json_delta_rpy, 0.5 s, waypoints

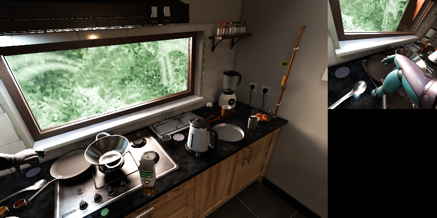R 635 22 212, 37 9 -92, 56 -81 15, 90, tips 15 -6 124, 23 100 125, 6 99 125, -10 40 66, -21 39 59. Base. Camera -224 -307 790, 79 -41 -46, -49 -87 -5

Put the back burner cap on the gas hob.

{"arm": {"position": {"x": 70.3, "y": 44.6, "z": -69.7}, "rotation": {"roll": -7.6, "pitch": 14.0, "yaw": 31.8}, "thumb": {"thumb_x": -0.1, "thumb_y": -0.2, "thumb_z": -0.1}, "index": {"index_x": 0.7, "index_y": -0.2, "index_z": 0.0}, "middle": {"middle_x": 0.0, "middle_y": -0.2, "middle_z": 0.0}, "ring": {"ring_x": 0.0, "ring_y": 0.3, "ring_z": 0.4}, "little": {"little_x": 0.5, "little_y": 0.1, "little_z": 0.2}}, "base": {"forward": 0.0, "left": -0.1, "turn_left": 0.0}}
